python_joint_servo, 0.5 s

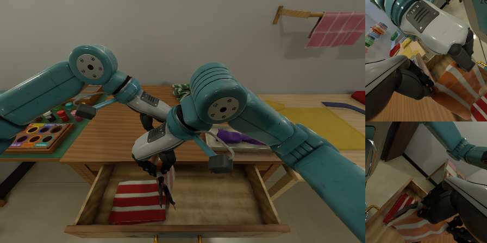R joints 79 11 -56 122 78 -88 10, 333 59 1014, 0 1 -100, 0 100 1, 0, tips 14 34 124, 21 49 125, 8 49 125. L joints 90 37 -63 112 101 -76 -17, 426 59 1023, 0 -1 -100, 0 100 -1, 0, tips 16 -37 125, 22 -50 126, 4 -47 125. Torso joints 247. Base. Head 0 42. Camera 176 0 1308, 74 0 -67, 0 -100 0
right.servo_j([1.373, 0.199, -0.983, 2.123, 1.357, -1.542, 0.179])
right.gripper.move(0.000)
right.move_thumb(0.014, 0.034, 0.124)
right.move_index(0.021, 0.049, 0.125)
right.move_middle(0.008, 0.049, 0.125)
left.servo_j([1.574, 0.653, -1.106, 1.951, 1.767, -1.323, -0.294])
left.gripper.move(0.000)
left.move_thumb(0.016, -0.037, 0.125)
left.move_index(0.022, -0.050, 0.126)
left.move_middle(0.004, -0.047, 0.125)
torso.move(0.247)
base.move(0.000, 0.000, 0.000)
head.move(0.001, 0.734)

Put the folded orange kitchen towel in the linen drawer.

right.servo_j([1.376, 0.192, -0.987, 2.117, 1.354, -1.543, 0.181])
right.move_thumb(0.018, 0.064, 0.111)
right.move_index(0.019, 0.029, 0.115)
right.move_middle(0.005, 0.040, 0.120)
left.servo_j([1.571, 0.660, -1.103, 1.954, 1.770, -1.323, -0.300])
left.move_thumb(0.019, -0.069, 0.110)
left.move_index(0.019, -0.029, 0.115)
left.move_middle(0.005, -0.037, 0.119)
base.move(0.000, -0.091, -0.004)
